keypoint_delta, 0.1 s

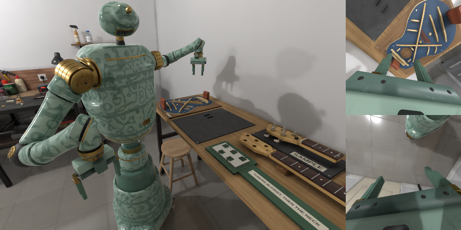R -255 425 389, 0 100 1, 65 -1 76, 110. L 186 237 1254, 0 100 0, -86 0 50, 60. Base. Camera 511, -2 42 91, 100 4 0

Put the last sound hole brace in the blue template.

done
